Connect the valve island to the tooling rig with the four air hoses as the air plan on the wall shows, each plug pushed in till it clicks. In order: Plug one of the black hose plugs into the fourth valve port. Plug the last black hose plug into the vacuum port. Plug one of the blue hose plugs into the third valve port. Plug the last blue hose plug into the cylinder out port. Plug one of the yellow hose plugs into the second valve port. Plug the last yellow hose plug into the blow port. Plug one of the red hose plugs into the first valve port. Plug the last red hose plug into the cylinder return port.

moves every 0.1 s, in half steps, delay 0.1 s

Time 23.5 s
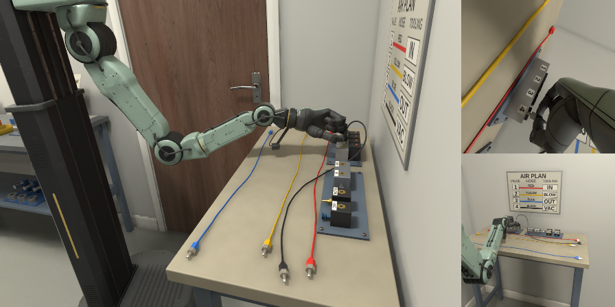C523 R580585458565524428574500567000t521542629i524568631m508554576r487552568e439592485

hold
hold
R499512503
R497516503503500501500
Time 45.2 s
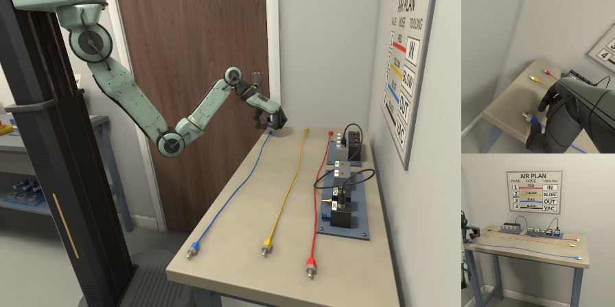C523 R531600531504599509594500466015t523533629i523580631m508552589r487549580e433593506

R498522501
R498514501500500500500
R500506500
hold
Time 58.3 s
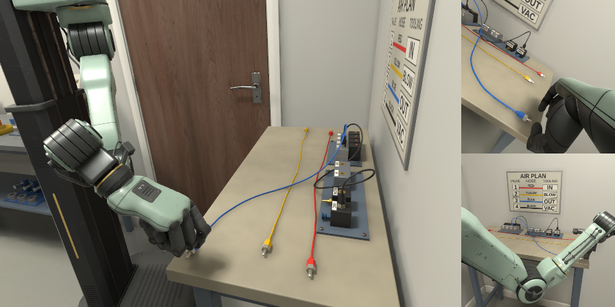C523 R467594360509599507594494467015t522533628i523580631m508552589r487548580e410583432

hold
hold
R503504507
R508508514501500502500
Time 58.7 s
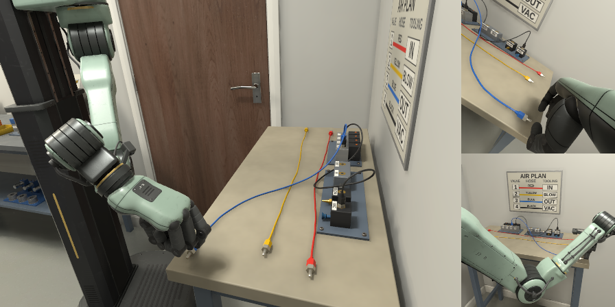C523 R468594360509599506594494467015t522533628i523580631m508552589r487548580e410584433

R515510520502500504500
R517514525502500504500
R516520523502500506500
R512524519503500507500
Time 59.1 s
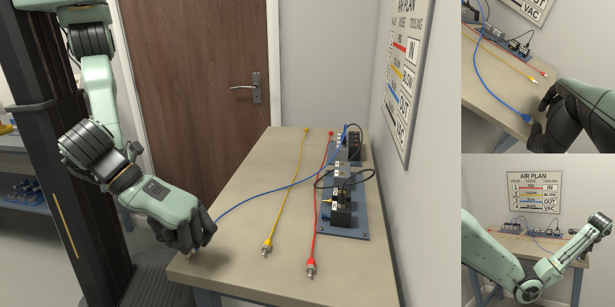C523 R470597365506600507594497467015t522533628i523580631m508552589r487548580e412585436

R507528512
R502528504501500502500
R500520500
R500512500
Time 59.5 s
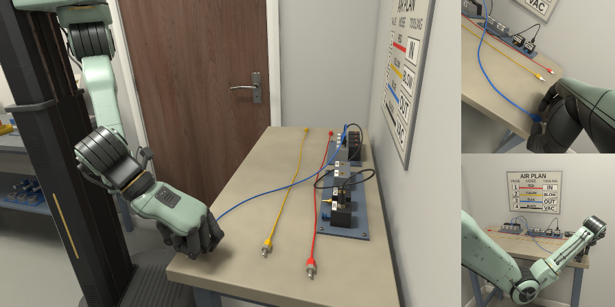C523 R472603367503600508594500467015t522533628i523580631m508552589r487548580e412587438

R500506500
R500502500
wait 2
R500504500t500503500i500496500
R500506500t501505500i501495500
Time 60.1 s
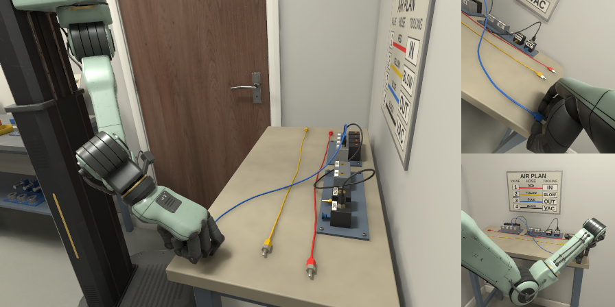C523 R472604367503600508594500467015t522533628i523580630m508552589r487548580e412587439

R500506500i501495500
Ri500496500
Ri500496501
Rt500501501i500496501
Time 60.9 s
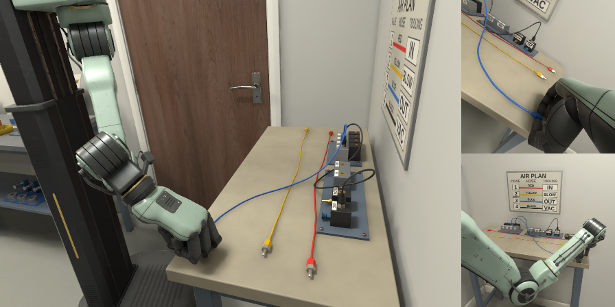C523 R472604367503600508594500467004t523539629i525570631m508552589r487548580e412587438

Rt500504498i500496498m500500496r500500496
hold
R498502501t501506498i501495498m500500496r500500496
R500500500m500500496r500500497
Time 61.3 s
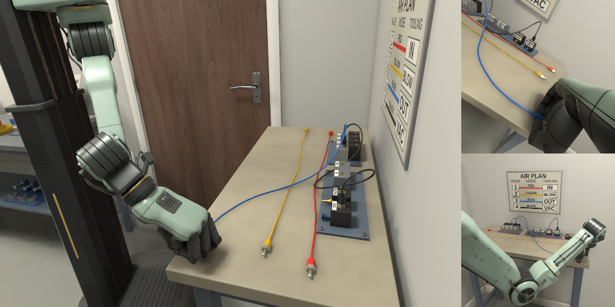C523 R472604367503600508594500467003t522539628i524569630m508552585r487548575e412587439

R500494500m500500496r500500497
R500486500m500500496r500501497
R500482500
R500480500i501495498m500500496r500501497
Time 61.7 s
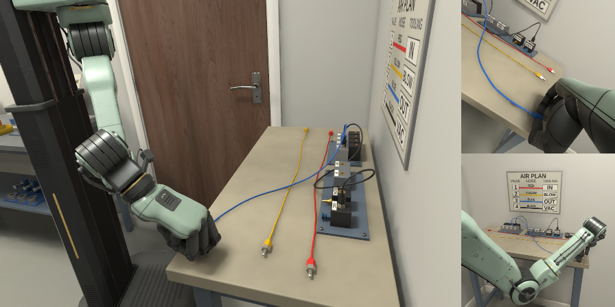C523 R472602367503600508594500467003t523539628i525569630m508553580r487549571e412586438

R500478500
R500478500m500501497r500501497
R501486502
hold
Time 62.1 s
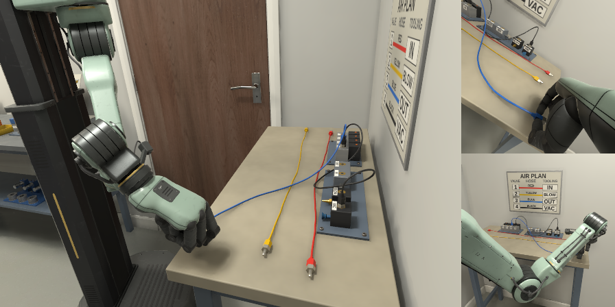C523 R472598367503600508594500467003t523539628i525569630m508553576r487550568e413585436

R500500500t501506498r500501499
hold
R501496502t501508497i501493497r500501500
R509480507503506492500t501514494i502487493m500500502r500500502
R521460513508514483500t502520490i503482489m500500501
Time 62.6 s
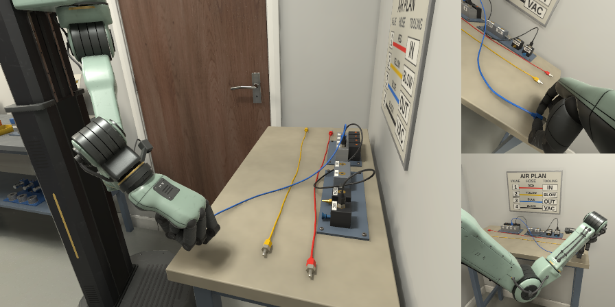C523 R473596367506599509594498465002t522540628i524568630m508554576r487551568e413585436

R530444520511518476500r499500500
R540436527514522470500t503518491i503483490m500500499r500500499
R551430533518526466500i503482489
R560428540523528462500t503519490i503481488
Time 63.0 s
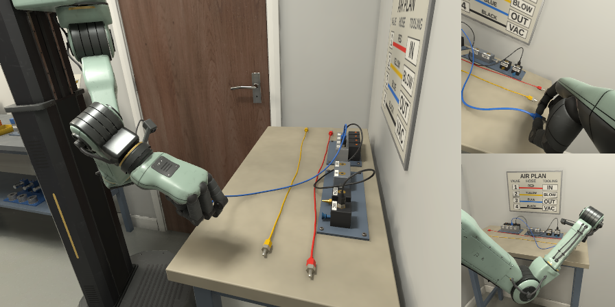C523 R483582373529594517584483449000t523542628i525568631m508554576r486551568e413586438

R566430544524528459500
R572436546525528461500
R578442550526528465500
R584446554531528470500
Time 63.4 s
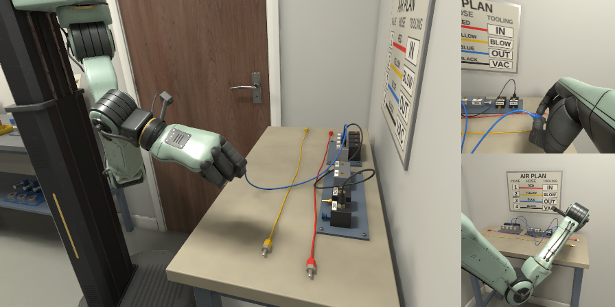C523 R500566384558578524565474428000t522542628i524568631m508554576r487551568e415590445

R589452556530530474500
R592456559529530477500
R593462561528532479500
R593466561526534480500
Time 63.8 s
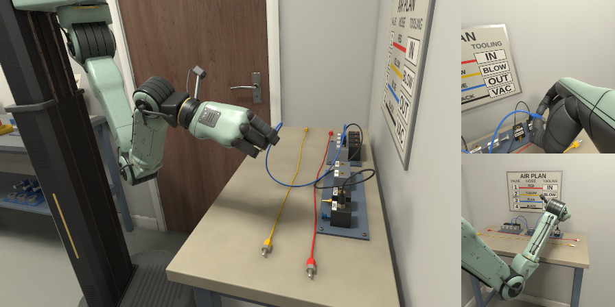C523 R521556397576561524542484411000t522542628i524568631m508554576r487551568e423591454

R594468562523534482500
R593472561521536482500
R587478557516536482500
R582484554512536482500
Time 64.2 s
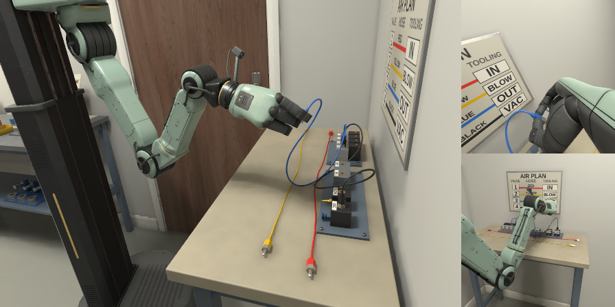C523 R541549409588546511515495401000t523542628i524568631m508554576r487551568e434590464

R578488552508536483500
R573496549504536483500
R570504546502536484500
R561518541501532482500
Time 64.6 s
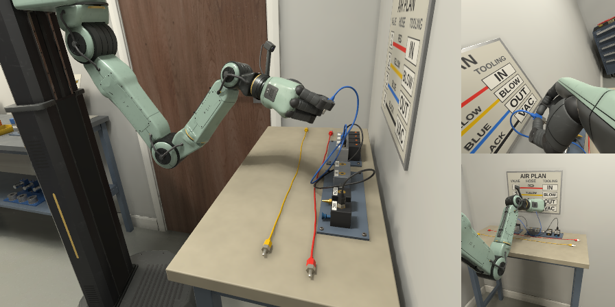C523 R558547419593535488487500401000t523542628i524568631m508554576r487551568e444587475

R549534534498530479500
R541548530495528478500
R535566526494524481500
R529592522494520485500
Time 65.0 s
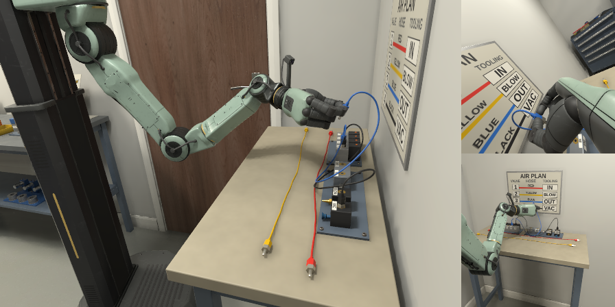C523 R568557425593520468467500406000t523542628i524568631m508554576r487551568e447587483

R518598516496514491500
R506588508498508494500
R500570504
R498552501
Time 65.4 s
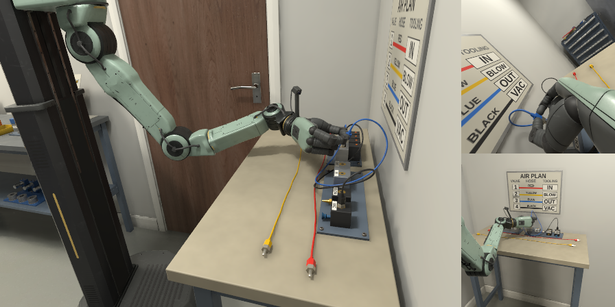C523 R570576428591514461460500408000t523542628i524568631m508554576r487551568e446588486

R500530500502500499500
hold
hold
hold
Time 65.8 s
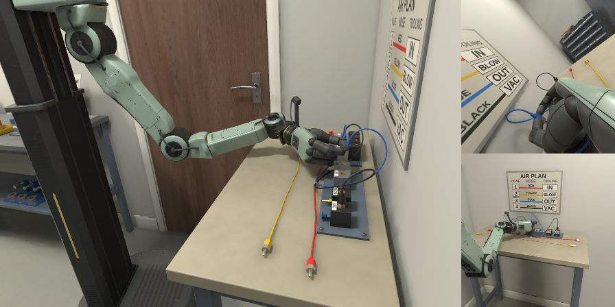C523 R570580428591514461460500408000t523542628i524568631m508554576r487551568e445588486

hold
R499512498
R501524497
R501524497
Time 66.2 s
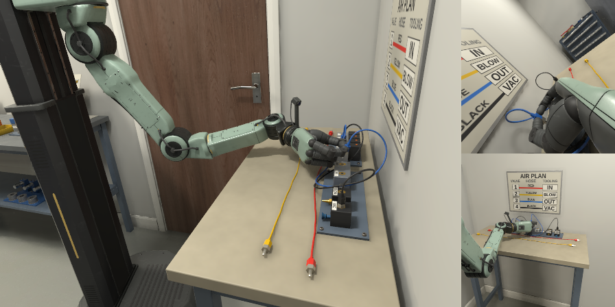C523 R570583427591514461460500408000t523542628i524568631m508554576r487551568e445588486

R500516500
R500510500
R500508500
R500506500t503518491i504481487m500501499
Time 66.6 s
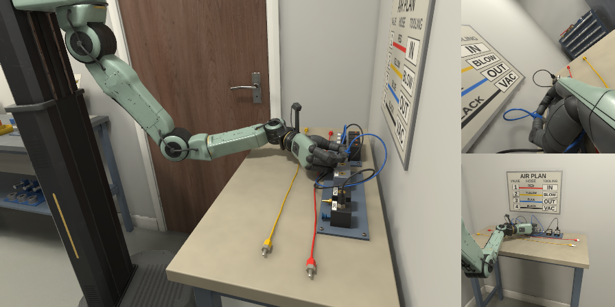C523 R570585427591514461460500408000t523542628i524568631m508554576r487551568e445588486

R498506501
R498506501
R498508501
R494508502
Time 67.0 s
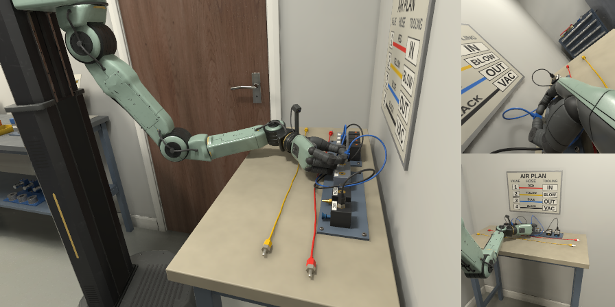C523 R570586427591514461460500408000t523542628i525568631m508554575r487551568e444589486

R493510503
hold
hold
R491512504498500505500
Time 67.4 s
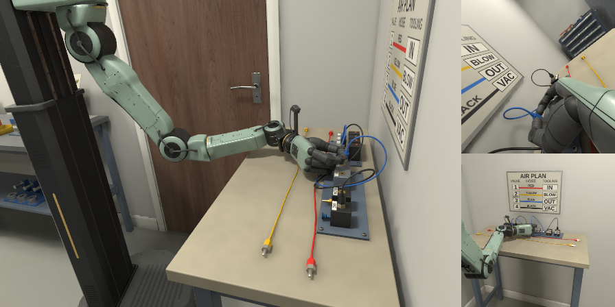C523 R570587428591514461460500408000t524542629i525568631m508554575r487551568e444589486

R487518505495500509500
R489522505495500509500
R493520503497500508500
R494524502498500505500
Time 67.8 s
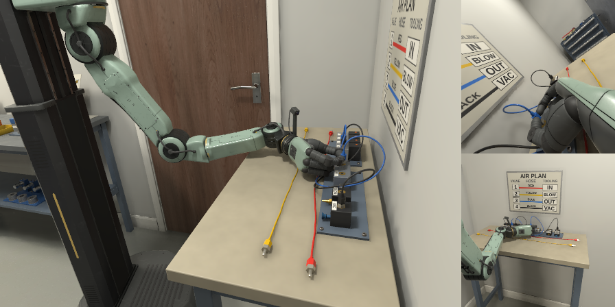C523 R568589428590517460461495408001t526541629i525568631m508554575r487551568e443590486

R496526502
R496528502
R496528502
Rt499519488i503481488
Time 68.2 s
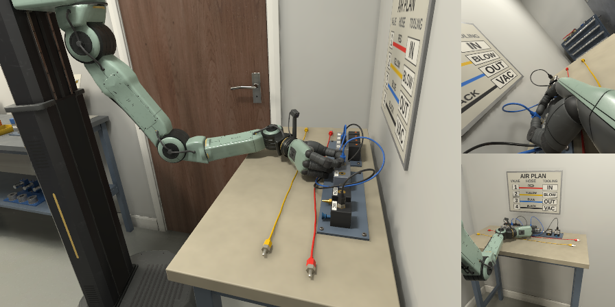C523 R568590428590516460461494408001t526542629i526568631m508554575r487551568e443590486

hold
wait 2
R497520503504500500500
R497510503506500498500
R497502503505500496500
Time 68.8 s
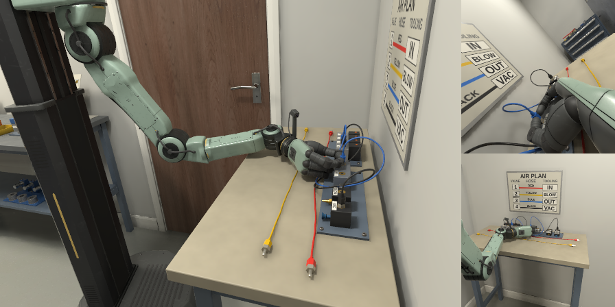C523 R568590428591516461461496408001t525541629i525568631m508554575r487551568e442590486

R497496503506502493500
hold
R497496503
hold
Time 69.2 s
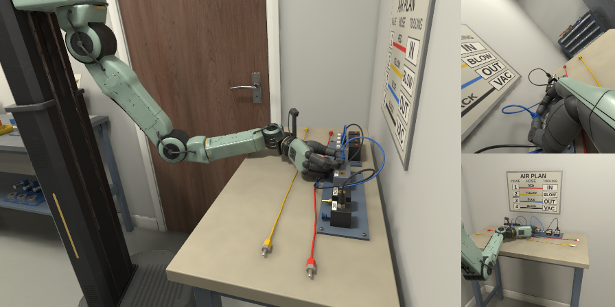C523 R568589428591514460460500408001t524541629i524568631m508554575r487551568e442590486

hold
R496498502t500510494i502490494
R496502502t501500500i500499500
Rt500499500i500501500
Rt500499500
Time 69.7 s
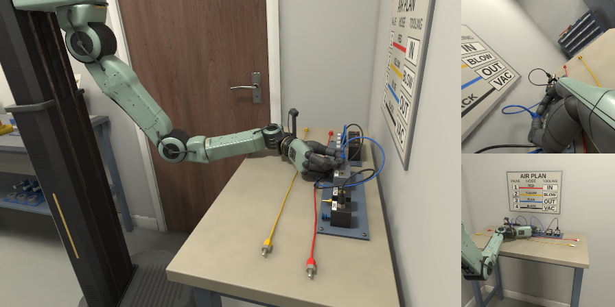C523 R568589428591514460460500408002t524541630i524568632m508554575r487551568e442590486

R501500502t500499500i500501500
R498498501t500499500i500501500
R485494506t500495500i499506500m500500501r500500501
R470490511501498502500t499493500i499509499m500499506r500498505
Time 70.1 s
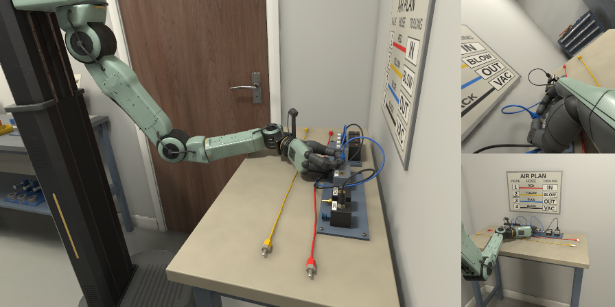C523 R567589429591514460460500408004t525539630i524570632m508554575r487551568e441591487

R452482514503494507500t498493501i499508499m500499507r500497508
R441474514505492511500t498497499m500500507r500498508
R439466515507488517500m500500507r500499506
R442462518507484521500m500499506
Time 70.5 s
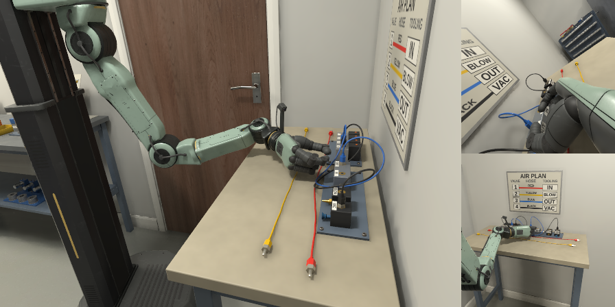C523 R556585432591521465464500407015t523533629i523579631m508554584r487548577e429596487

R452460529506476524500m500499504r500500502
R466462553505466526500
R482466575500456526500
R494474589493452525500
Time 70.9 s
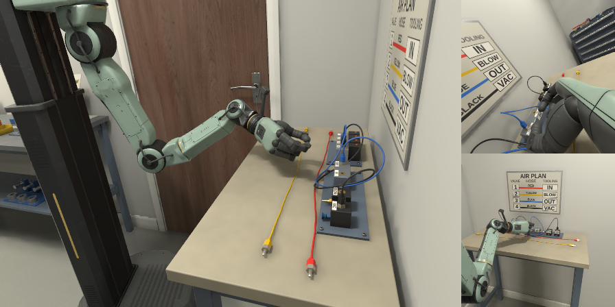C523 R546577442591540486485499401015t522533629i523580631m508552589r487548579e421599488

R505478594490452522500m500500501
R512484595485454521500
R517488597481454521500
R519492596477456523500
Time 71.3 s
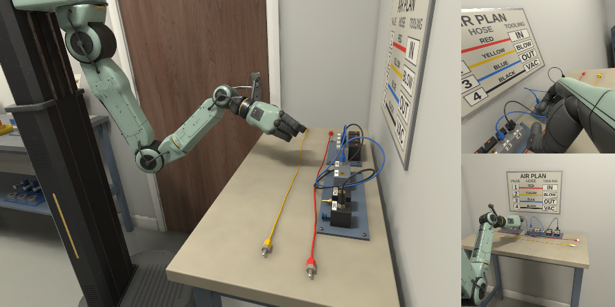C523 R547574464582555512521490403015t522533629i523580631m508552590r487548579e422599489

R522496593474458522500
R524502588473460524500
R527508584473462529500
R529514583474464531500
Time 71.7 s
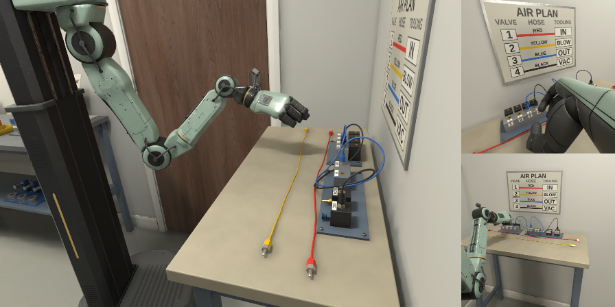C523 R551574485565573522552479418015t522533629i523580631m508552590r487548579e430596492

R530520581475466532500
R529524579475466532500
R528530577475466532500
R528536575476468530500
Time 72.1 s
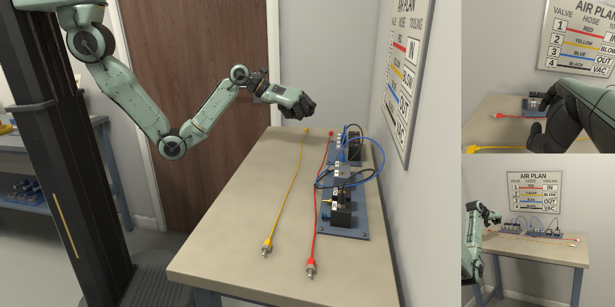C523 R556580503539590519577480439015t522533629i523580631m508552590r487548579e443589498

R525538570479470526500
R521540559484474524500
R515538546487480521500
R510532533491484515500
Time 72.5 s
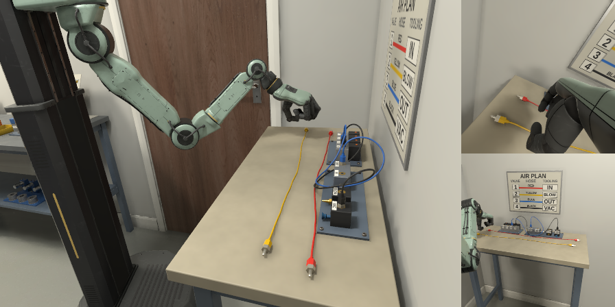C523 R560589517516598511591490460015t522533629i523580631m508552590r487548579e452583504

R505524522495490509500
R504510509
R501502502500498500500
hold
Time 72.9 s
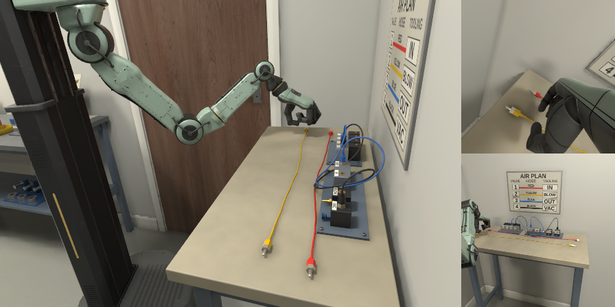C523 R561594521510599507594494466015t522533629i523580631m508552590r487548579e453582505

hold
R505502507501498502500
R511506517501496502500
R515510526501494502500
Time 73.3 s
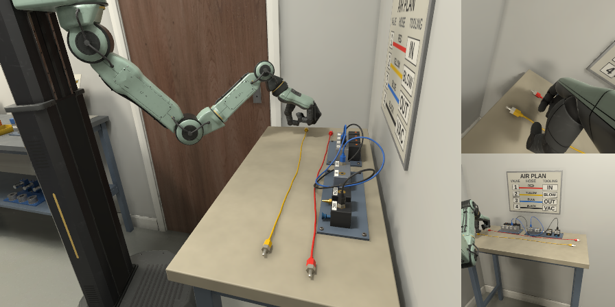C523 R562594522509599508594494468015t522533629i523580631m508552590r487548579e454581505

R518514532502494504500
R519518533502492506500
R518522532502492506500
R512526519502496504500
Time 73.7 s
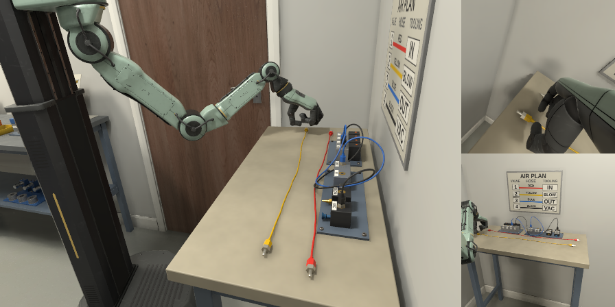C523 R566598529505599509596498473015t522533629i523580631m508552590r487548579e458577508

R504528505501498502500
R500524500
R499518498
hold
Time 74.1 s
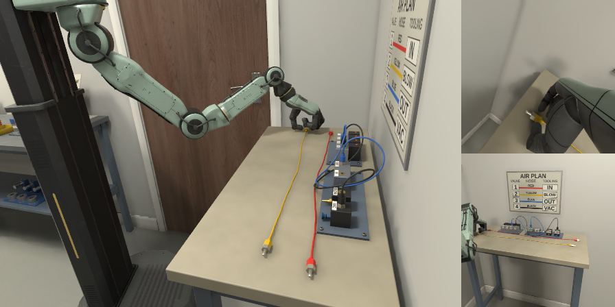C523 R567603530503599510597500474015t522533629i523580631m508552590r487548579e457578507

hold
hold
R500504500t500503500i500496500
R500506500t500505500i501495500
R498506501i501495500
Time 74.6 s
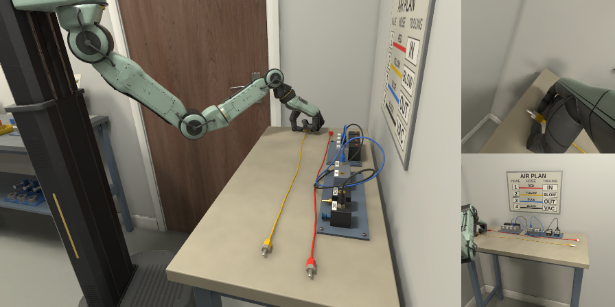C523 R567604530503599510597499474012t522534628i523577630m508552590r487548579e457578507

Ri501495500
Ri500496500
Rt500502500i500496500
Rt500502501i500496501
